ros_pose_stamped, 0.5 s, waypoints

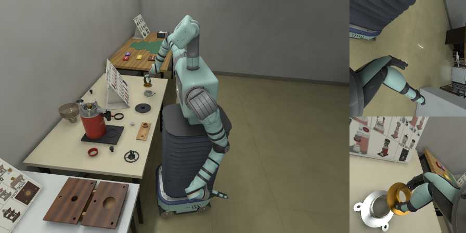R 250 -651 813, 0 0 -100, 63 -77 0, 42, tips 13 10 105, 17 65 105, 3 65 105. L -130 396 653, -89 45 7, 30 49 82, 81, tips 13 10 103, 18 -89 104, 3 -90 105. Base. Camera 290 874 1633, -16 -77 -62, -99 16 5
right_pose: {position: {x: 0.2495, y: -0.6511, z: 0.8128}, orientation: {x: 0.942, y: 0.336, z: 0.001, w: 0.001}}
right_gripper: {position: 0.0421}
right_thumb: {thumb_x: 0.0129, thumb_y: 0.0100, thumb_z: 0.1047}
right_index: {index_x: 0.0174, index_y: 0.0646, index_z: 0.1054}
right_middle: {middle_x: 0.0030, middle_y: 0.0649, middle_z: 0.1052}
left_pose: {position: {x: -0.1305, y: 0.3958, z: 0.6527}, orientation: {x: 0.168, y: -0.663, z: -0.476, w: 0.554}}
left_gripper: {position: 0.0806}
left_thumb: {thumb_x: 0.0127, thumb_y: 0.0103, thumb_z: 0.1033}
left_index: {index_x: 0.0178, index_y: -0.0890, index_z: 0.1043}
left_middle: {middle_x: 0.0035, middle_y: -0.0895, middle_z: 0.1052}
base: {forward: 0.0000, left: 0.0000, turn_left: 0.000}

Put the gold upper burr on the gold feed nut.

right_pose: {position: {x: 0.3556, y: -0.4997, z: 0.8798}, orientation: {x: 0.940, y: 0.342, z: 0.002, w: -0.002}}
right_gripper: {position: 0.0275}
right_thumb: {thumb_x: 0.0148, thumb_y: 0.0372, thumb_z: 0.0987}
right_index: {index_x: 0.0168, index_y: 0.0453, index_z: 0.1011}
right_middle: {middle_x: 0.0035, middle_y: 0.0549, middle_z: 0.1027}
left_pose: {position: {x: -0.1305, y: 0.3960, z: 0.6525}, orientation: {x: 0.167, y: -0.663, z: -0.476, w: 0.554}}
base: {forward: 0.0000, left: -0.0001, turn_left: 0.000}
